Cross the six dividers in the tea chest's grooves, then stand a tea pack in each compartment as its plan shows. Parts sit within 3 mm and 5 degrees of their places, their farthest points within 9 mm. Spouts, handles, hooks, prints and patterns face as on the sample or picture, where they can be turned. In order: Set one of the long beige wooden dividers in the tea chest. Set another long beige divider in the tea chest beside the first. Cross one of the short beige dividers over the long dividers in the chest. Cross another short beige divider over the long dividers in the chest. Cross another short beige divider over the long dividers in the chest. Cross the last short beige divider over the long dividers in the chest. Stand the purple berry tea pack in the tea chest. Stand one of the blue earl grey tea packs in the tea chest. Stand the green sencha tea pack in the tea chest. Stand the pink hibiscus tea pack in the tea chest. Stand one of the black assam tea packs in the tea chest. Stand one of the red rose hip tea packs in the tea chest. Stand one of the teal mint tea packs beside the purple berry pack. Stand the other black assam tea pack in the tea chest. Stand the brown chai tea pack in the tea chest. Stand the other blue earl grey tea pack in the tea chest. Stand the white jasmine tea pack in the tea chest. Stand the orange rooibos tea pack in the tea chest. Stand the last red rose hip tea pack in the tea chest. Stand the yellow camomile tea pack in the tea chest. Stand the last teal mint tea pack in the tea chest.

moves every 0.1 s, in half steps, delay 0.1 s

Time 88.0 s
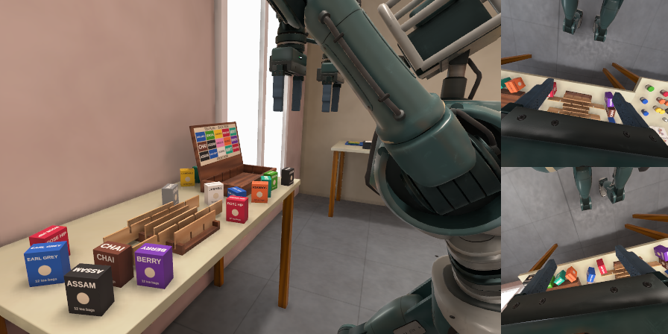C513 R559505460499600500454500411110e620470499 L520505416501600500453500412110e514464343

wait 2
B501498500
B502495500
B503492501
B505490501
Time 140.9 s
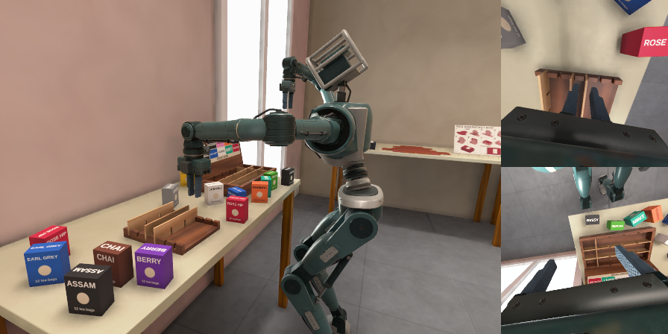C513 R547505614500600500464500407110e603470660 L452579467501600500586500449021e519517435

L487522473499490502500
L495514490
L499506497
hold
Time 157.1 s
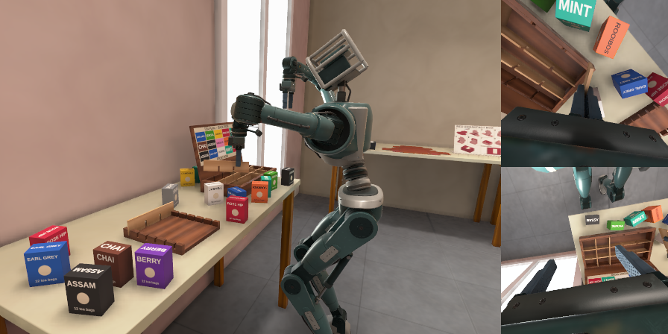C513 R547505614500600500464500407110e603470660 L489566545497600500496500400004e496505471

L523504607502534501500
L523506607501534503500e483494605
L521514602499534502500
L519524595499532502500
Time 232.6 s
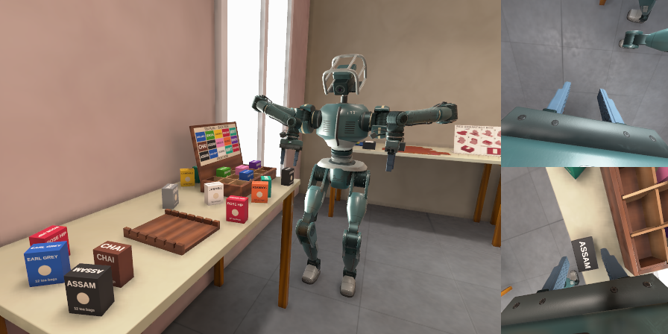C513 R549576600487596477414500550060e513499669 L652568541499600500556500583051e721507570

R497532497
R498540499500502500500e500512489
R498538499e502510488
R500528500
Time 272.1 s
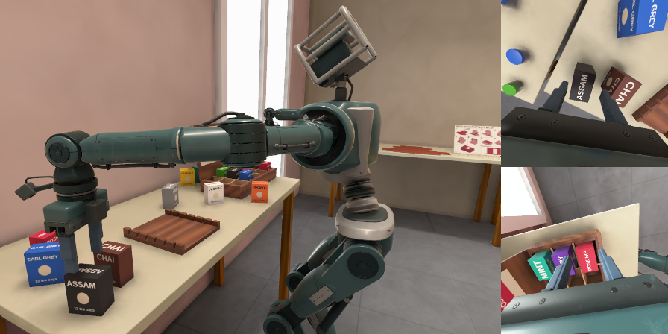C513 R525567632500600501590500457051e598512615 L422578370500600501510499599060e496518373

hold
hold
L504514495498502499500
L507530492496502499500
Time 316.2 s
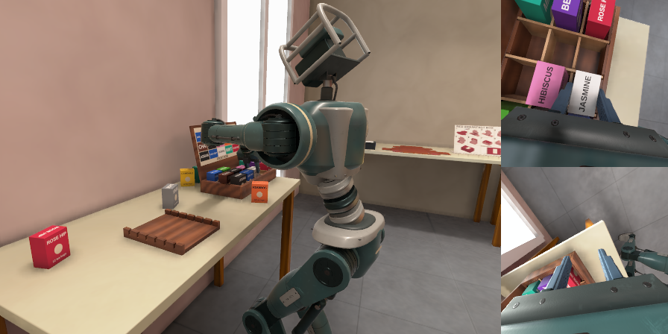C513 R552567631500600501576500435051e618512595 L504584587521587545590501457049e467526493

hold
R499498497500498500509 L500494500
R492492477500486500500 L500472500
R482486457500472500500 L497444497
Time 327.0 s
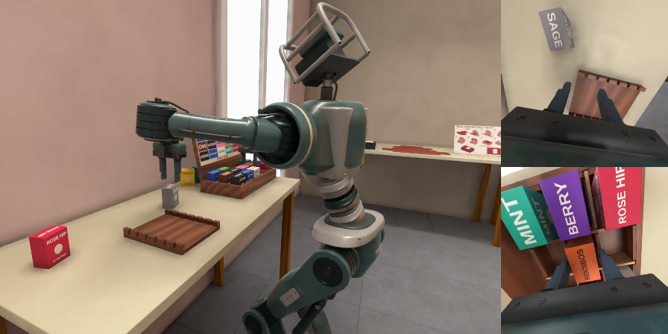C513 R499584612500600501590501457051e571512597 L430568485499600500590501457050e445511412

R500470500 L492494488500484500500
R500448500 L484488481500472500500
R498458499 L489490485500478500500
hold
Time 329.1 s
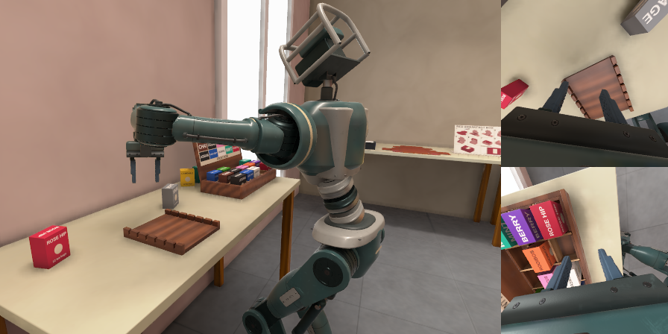C513 R527567600500600501590501457051e602505598 L414565464498600493589505545059e449513402

L476500467499462504500e507496488
L475500469497462503500
L475500469497462503500
L478500468499462504500
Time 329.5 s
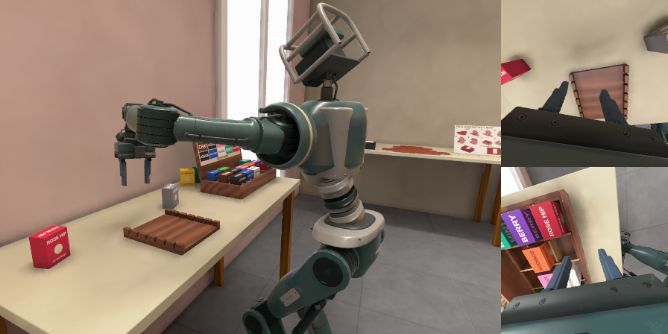C513 R527567600500600501590501457051e602504598 L408565457498600491572508569059e450513400

L478500468498462506500
L477500470498462506500
L475500469499460504500
L475500469499462504500
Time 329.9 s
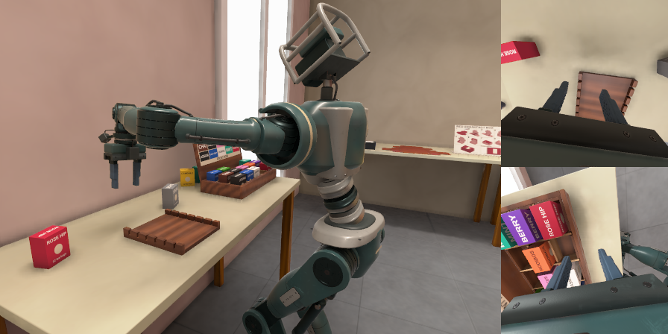C513 R527567600500600501590501457051e602504598 L404565451497599489549511586059e451514398

L475500469498462506500
L476500467498462506500
L478500468498462506500
L475500469498462506500
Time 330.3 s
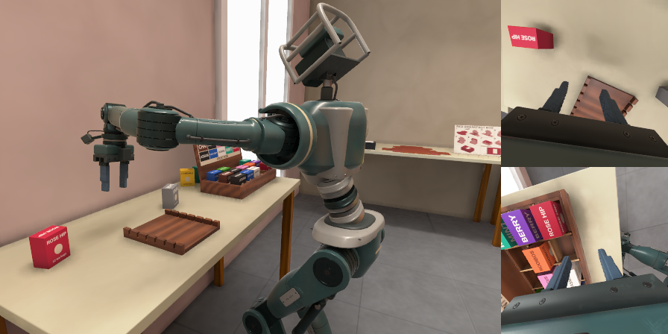C513 R527567600500600501590501457051e602504598 L398565444497599487522514597059e451514397

L475498469498462506500
L477498470500462506500
L477500470500462506500
L475500469498462506500
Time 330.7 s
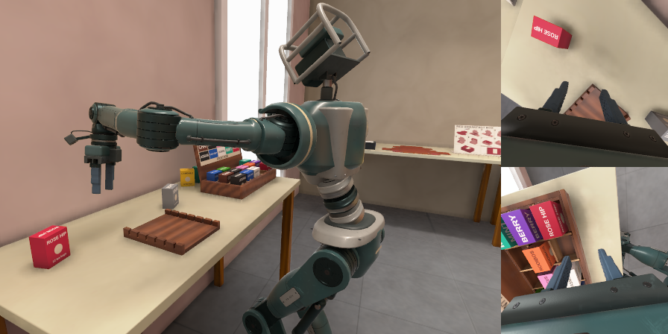C513 R527567600500600501590501457051e602504598 L393565437496599485493515599059e451515396

L475500469498462506500
L477500470499462508500e500496500
L476500467499462508500e499492502
L476500467497462507500
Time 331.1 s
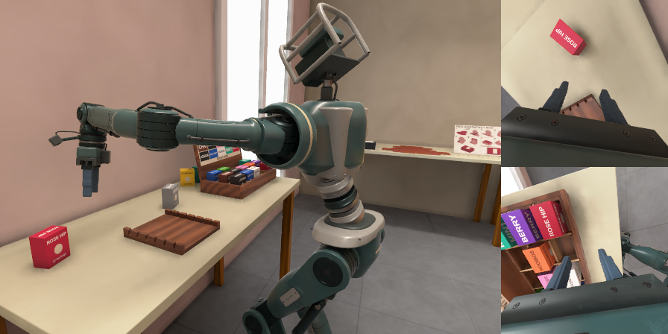C513 R527567600500600501590501457051e602505598 L388565430496598483465515592059e451514397

L475502469497462507500
L475504469499464508500
L476504467499464508500
L478504468499462508500
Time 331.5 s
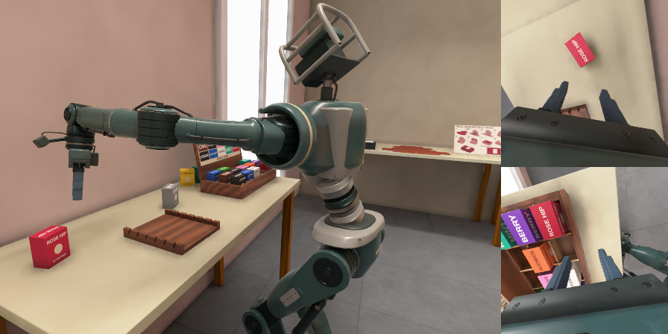C513 R527567600500600501590501457051e602505598 L383566423496598480440513579059e450514398

L477506470499462508500
L477506472499462508500
L477508472499462508500
L477512470499462508500
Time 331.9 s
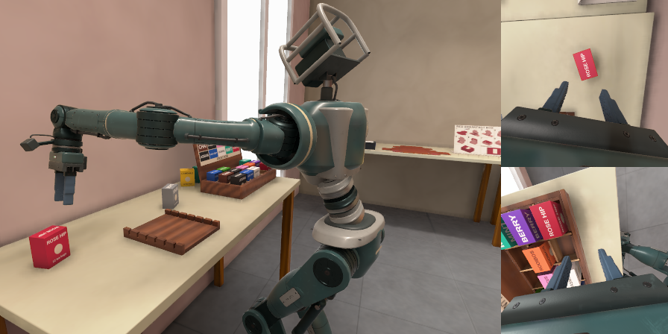C513 R527567600500600501590501457051e602505598 L378567417496598478419509558059e449514401

L479516471498464510500
L478518472498464510500
L481524478498462510500
L486528482501464509500
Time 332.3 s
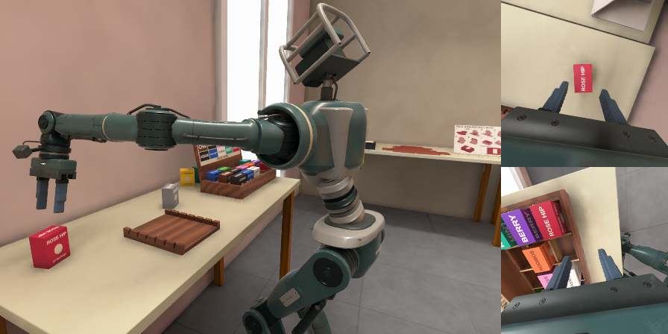C513 R527567600500600501590501457051e602505598 L373571411495597476406504533059e448516403

L490532488501470509500
L496532494500476506500
L498522499
L500510500
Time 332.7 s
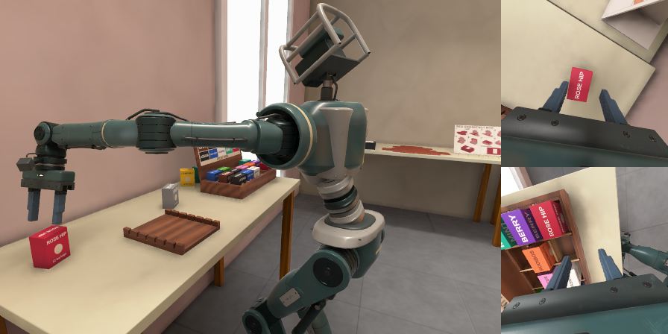C513 R527567600500600501590501457051e602505598 L372577409495597475401499516059e447518405

L500502500500500500500
hold
hold
L508506497498500499500
L514512492
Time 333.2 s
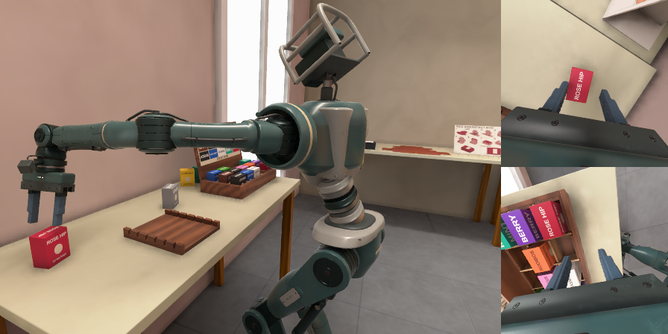C513 R527567600500600501590501457051e602505598 L372578410495597475401499516059e447518404

L512516492498498499500
L507520494498498499500
L503524497
L501528498
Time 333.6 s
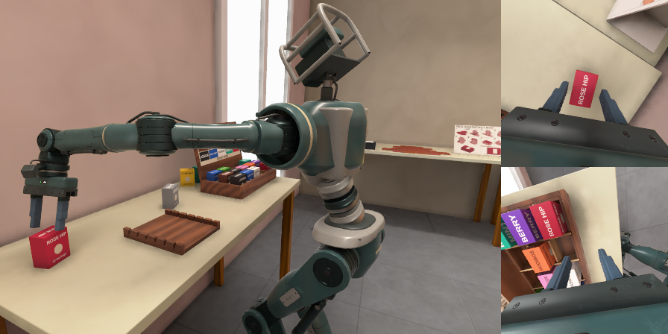C513 R527567600500600501590501457051e602505598 L374582408496596473401500515059e448520402

L500528500
L499526502
L499516502
hold
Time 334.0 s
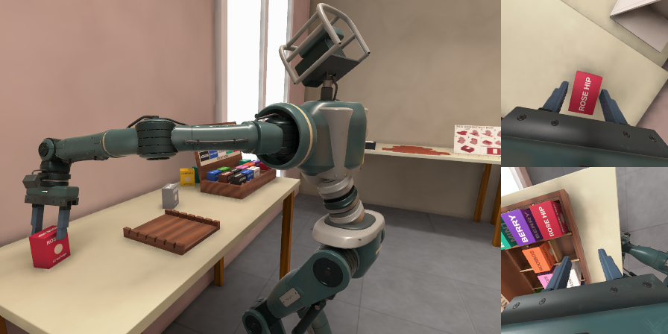C513 R527567600500600501590501457051e602505598 L374587408496596473401500515059e448521403

hold
L500500500500500500483
L500500500
hold
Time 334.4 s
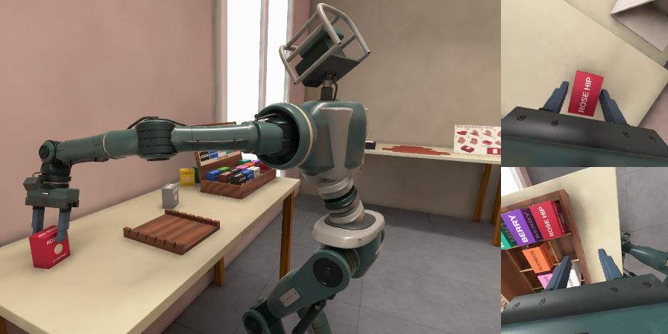C513 R527567600500600501590501457051e602505598 L374588408496596473401500515049e448521403

hold
hold
hold
L500470500500502500500
L502438501501504498500
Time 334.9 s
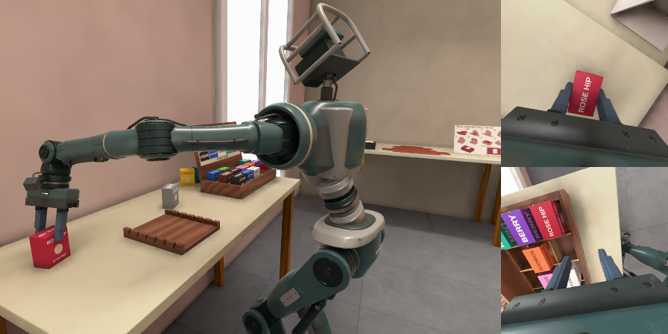C513 R527567600500600501590501457051e602505598 L374587408496596473401500515043e448521403

L503412503503506497500
L504398506505508498500e505464493
L507394509508510497500e506460496
L512394513506510496500
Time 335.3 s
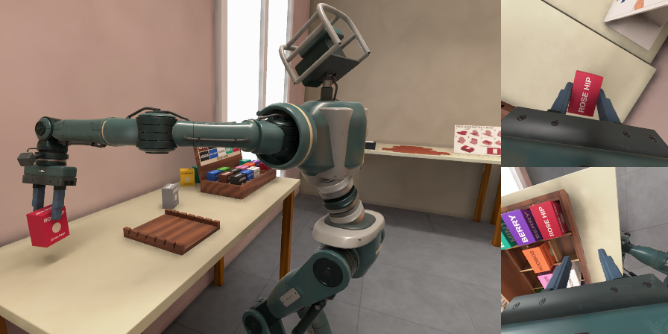C513 R527567600500600501590501457051e602504598 L375568409496597476402501520043e449514401

L516396521506510496500
L519398529506512496500
L526404538505512498500
L533412547505510498500
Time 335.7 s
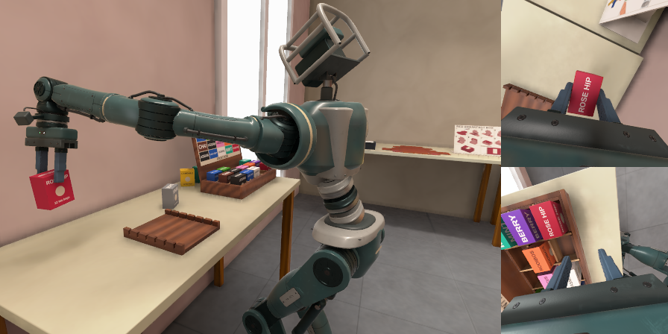C513 R527567600500600501590501457051e602505598 L379546414497598482404503529043e450507402

L543426561508510497500
L551444573508510497500
L556468582506510496500
L561484588508510497500
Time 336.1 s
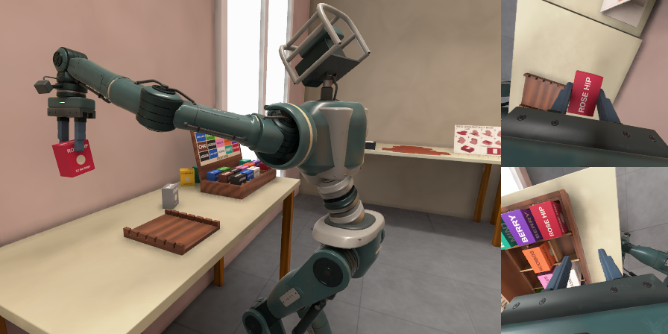C513 R527567600500600501590501457051e602505598 L388531428498599487407502536043e450504402

L564496591508510497500e503496497
L565502592508510497500
L562504590508510497500
L562506590508510497500
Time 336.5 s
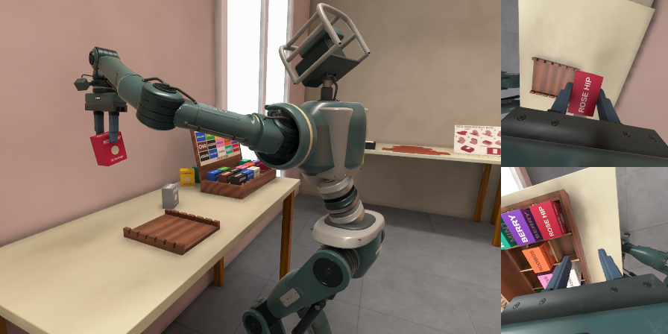C513 R527567600500600501590501457051e602505598 L402530447498600492410502543043e450503402

L560508589508510497500
L556510584508510497500
L544514564505508498500
L530516544504506500500
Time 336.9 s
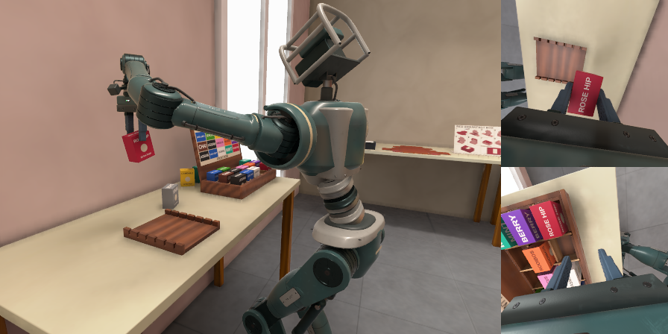C513 R527567600500600501590501457051e602505598 L414531465499600497413501550043e449503407

L515512523
hold
L500500500501500498500
hold
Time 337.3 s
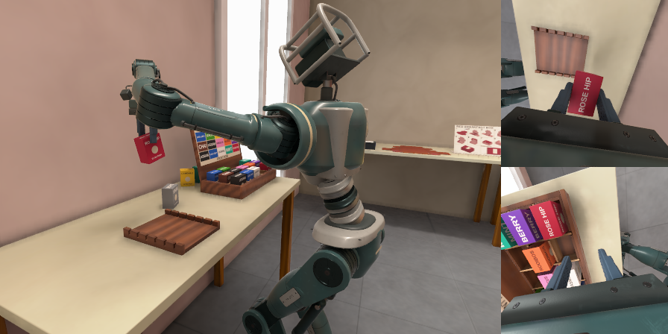C513 R527567600500600501590501457051e602505598 L417533469499600498414500552043e448503407

hold
B499501496
B498502489
B497504481
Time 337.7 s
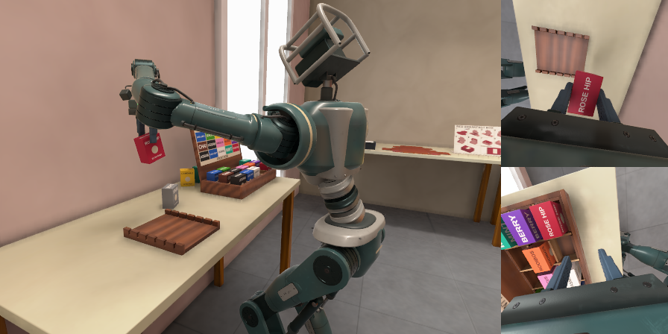C513 R528567600500600501590501456051e604505597 L417533470500600498415501552043e447503408

B496505473
B494507466
B493509459
B492511452
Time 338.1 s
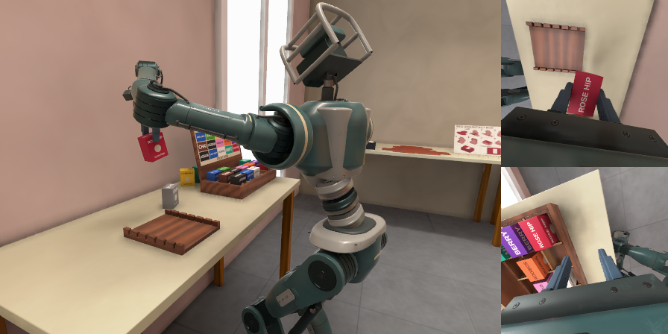C513 R539567600500600501586501448051e616505589 L418533480500600498420501560043e442503416

L500500500 B491512446
B490513441
R500500500 B489514435
B489515430
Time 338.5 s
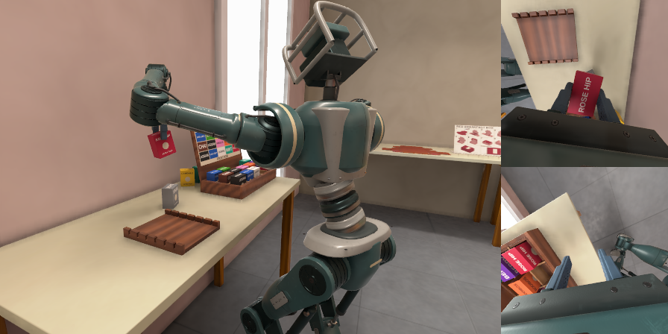C513 R561567596500600501576501435051e635505571 L421533497500600498431501572043e434503432

B488516426
B488517423
B487518420
B487518416
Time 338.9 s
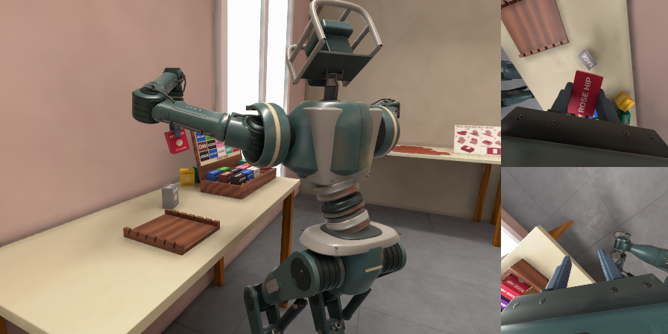C513 R588567585500600501559501419051e655505543 L429533520499600498449501586043e427503454

B487518416
B487518416
B487519417
B487519416
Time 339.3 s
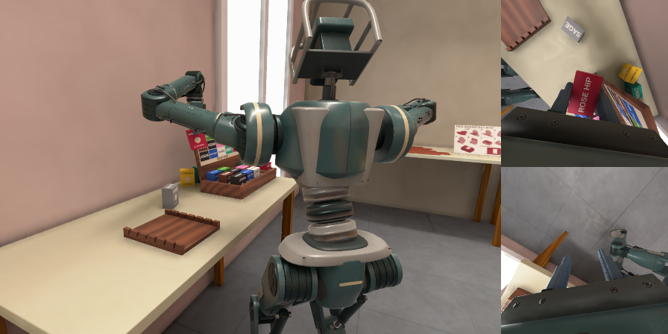C513 R615567566501600501537501407051e669505508 L445533543499600498472501596043e426503480

B487518418
B487517422
B488516425
B489516428
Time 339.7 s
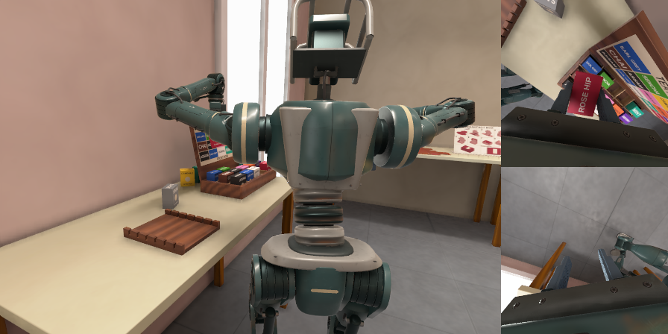C513 R635567541501600501514501401051e674505473 L465533560498600499496501600043e431503503

L500500500 B489515433
B490513439
B491512445
B492511450
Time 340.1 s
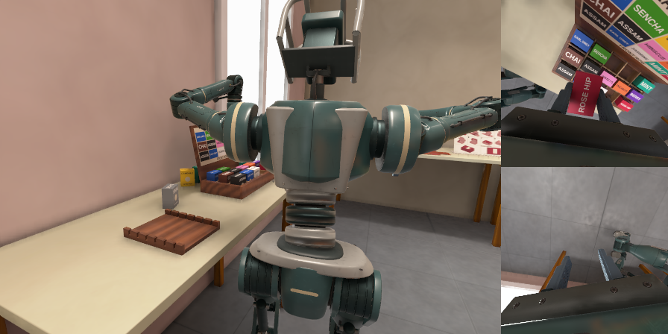C513 R647567519501600501494501400051e672505445 L484533570498600499516501599043e439503520

B493509456
B494507463
B495506471
B496505479
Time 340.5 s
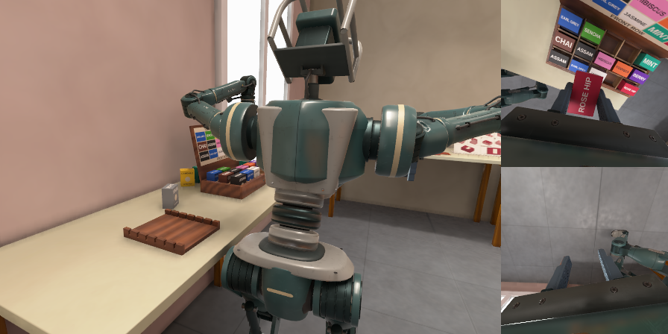C513 R652567503501600501481501402051e668505429 L497533575498600499528501596043e445503530

B498503487
B499501494
hold
hold
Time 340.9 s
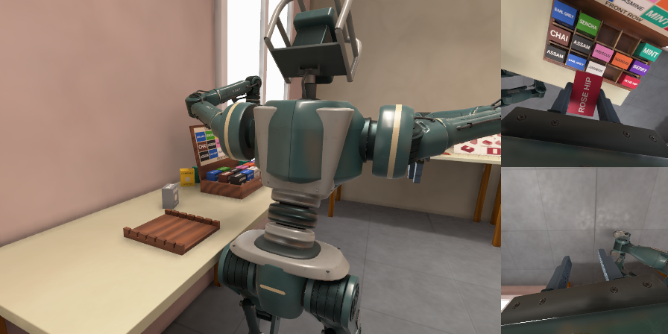C513 R653567499501600500478501402051e667505425 L500533576498600500531501595043e447503532

hold
hold
hold
L494492517503516499500
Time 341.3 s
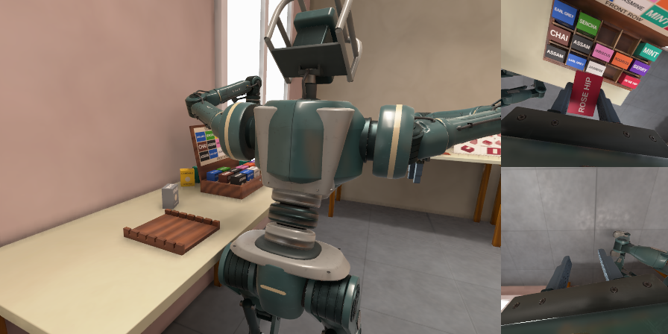C513 R653567499501600500478501402051e667505425 L500533576498600500531501595043e447503532

L485484533504530500500
L482486542504536500500
L482492547504538500500
L481496549507538498500
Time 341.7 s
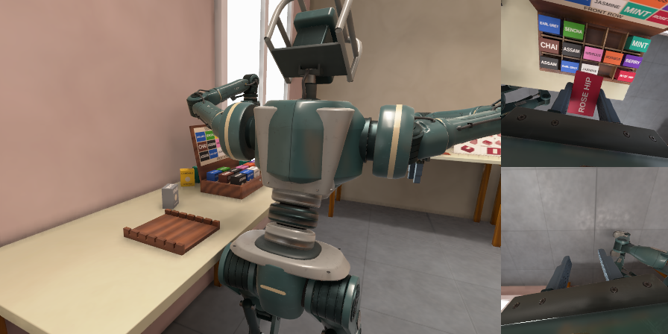C513 R653567499501600500478501402051e667505425 L497531584499600503554498584043e449502533

L481496549507538498500
L481498549506538500500
L481498549507538503500
L479500548507538503500
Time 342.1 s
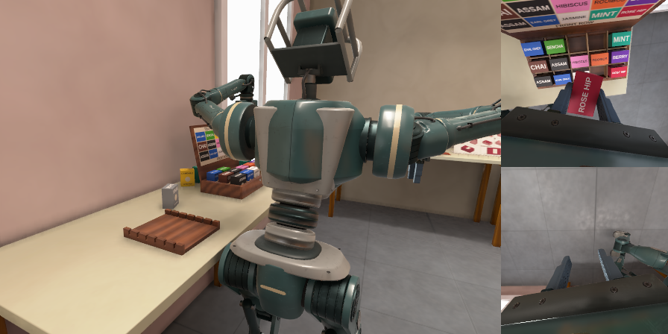C513 R653567499501600500478501402051e667505425 L493530595501600507575495566043e452502535

L479502548508540501500
L482506547508540501500
L480510546507538503500
L483516545507538503500
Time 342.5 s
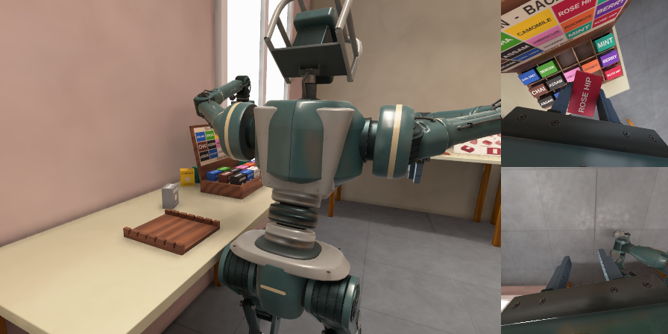C513 R653567499501600500478501402051e667505425 L488531605503599511591493541043e455502537

L483524543507538503500
L486532537507538503500
L487536534509538505500
L489540528509538505500
